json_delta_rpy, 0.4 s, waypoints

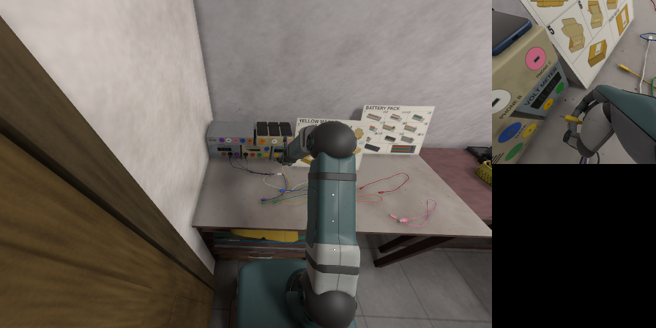R 690 19 56, 46 59 -66, 20 -80 -57, 1, tips 17 35 106, 18 56 108, 7 45 63. Base. Camera 19 176 757, 68 3 -74, 4 -100 0

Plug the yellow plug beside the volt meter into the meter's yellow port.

{"arm": {"position": {"x": 22.8, "y": 3.0, "z": -21.1}, "rotation": {"roll": 6.6, "pitch": 8.6, "yaw": -14.7}, "grip": 0.00, "thumb": {"thumb_x": 3.0, "thumb_y": 19.0, "thumb_z": -10.8}, "index": {"index_x": 4.3, "index_y": -17.7, "index_z": -12.3}, "middle": {"middle_x": 0.0, "middle_y": 0.0, "middle_z": 0.4}}, "base": {"forward": 0.4, "left": 0.0, "turn_left": -0.1}}
